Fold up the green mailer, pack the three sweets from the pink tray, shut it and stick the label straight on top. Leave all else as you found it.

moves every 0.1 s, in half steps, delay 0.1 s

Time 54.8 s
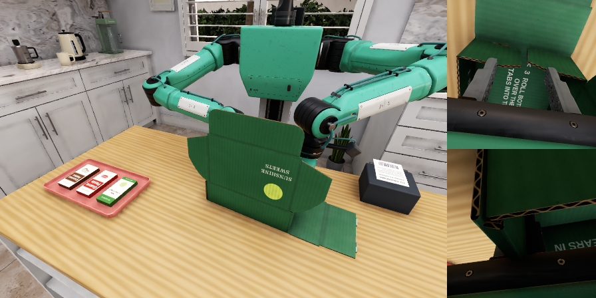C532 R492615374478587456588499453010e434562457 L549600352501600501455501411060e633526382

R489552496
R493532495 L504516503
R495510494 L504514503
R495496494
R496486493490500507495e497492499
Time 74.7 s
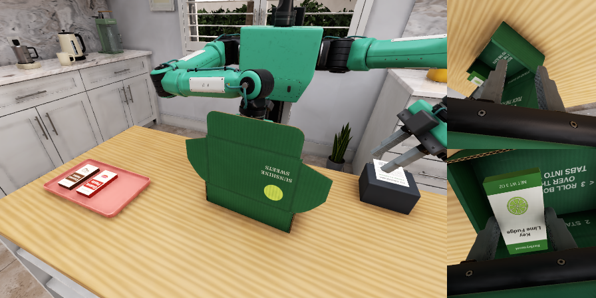C532 R517590370493599488588500453055e452547438 L585568342455586523498525403036e672517398

R562508458
hold
R496498500
hold
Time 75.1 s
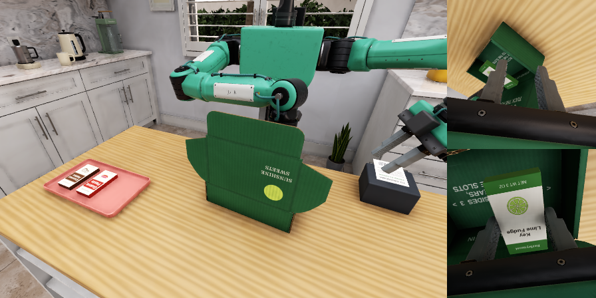C532 R531592360493599488588500453055e467547431 L585568342455586523498525403036e672517398

R498504501
R498538501
R496574500
R494594501
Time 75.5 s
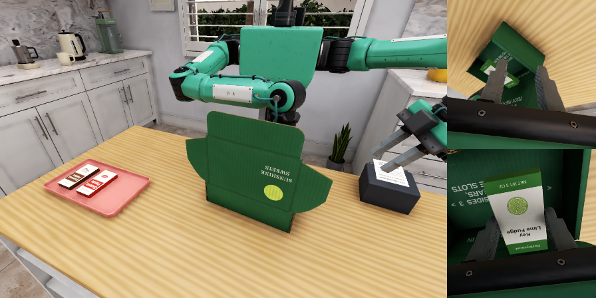C532 R530595360493599487588500453055e467549431 L585568342455586523498525403036e672517398

R496590502e510544506
R499568503e509530504
R501538502498500501511
R499516503
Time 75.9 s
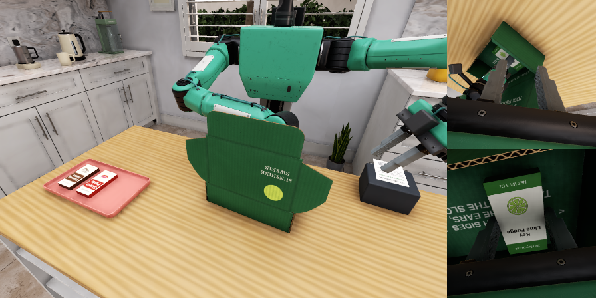C532 R530614360493599487588500453055e468558433 L585568342455586523498525403036e672517398

R499504503
hold
hold
hold
R499442503
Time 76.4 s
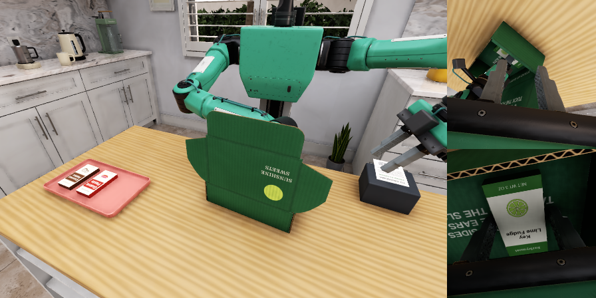C532 R530616360493599487588500453066e468559433 L585568342455586523498525403036e672517398

R498390505
R489374510e483438493
R473396522502500499512e471448501
R445426541e441470521
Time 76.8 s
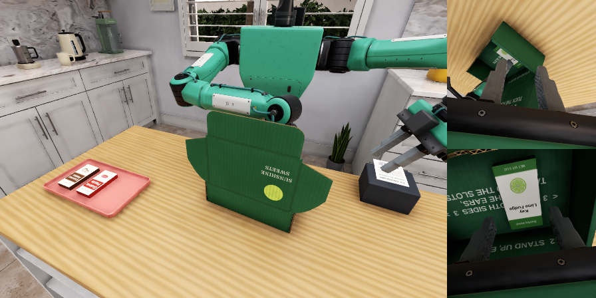C532 R529599361493599486588500453066e466551432 L585568342455586523498525403036e672517398

R418454559e416488538
R399476571e398500556
R393484577e398502565
R392488579e400502573
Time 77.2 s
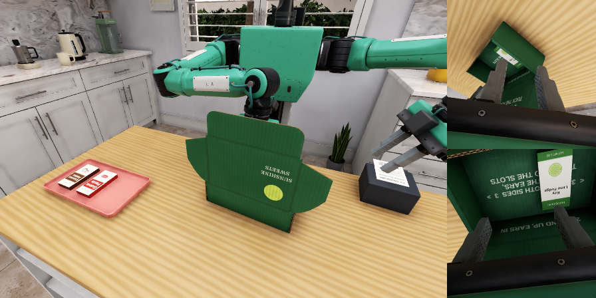C532 R511587373493599487588500453078e444546444 L585568342455586523498525403036e672517398

R392488579
R391488577
R389488572
R384492554
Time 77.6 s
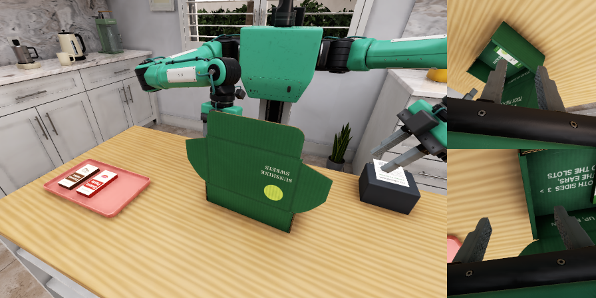C532 R492585387493599487588500453078e429547457 L585568342455586523498525403036e672517398

R379494532e440490582
R374498508500498500500
R372498491500496500500
R372498482500496500500
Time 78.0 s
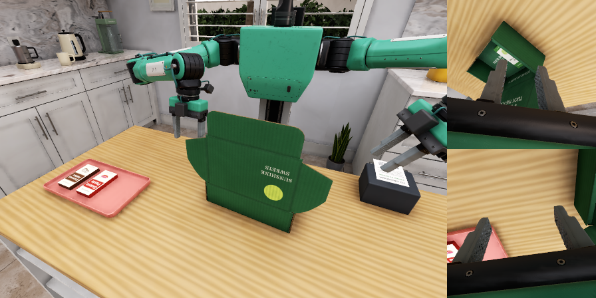C532 R463583394494599487589499454078e414545477 L585568342455586523498525403036e672517398

R371498480501496502500
R371498480
R371498480500498500500e489486519
R373500479498496501500
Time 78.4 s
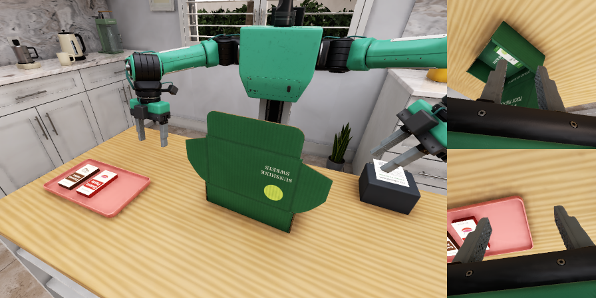C532 R439583390494599487590500457078e411544483 L585568342456587523499525403036e672517398

R372502477
R382520475498498501500
R393542469
R401564463
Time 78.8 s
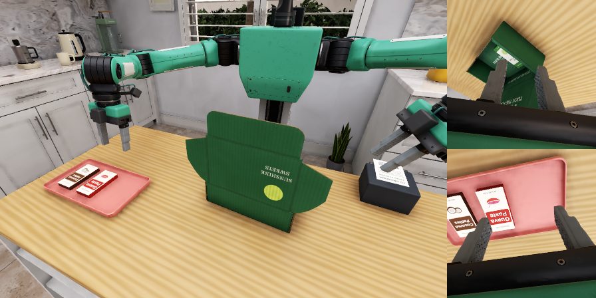C532 R412585385495599487591499458078e410543484 L585568342456587523498525403036e672517398

R414572463
R448550477
hold
hold
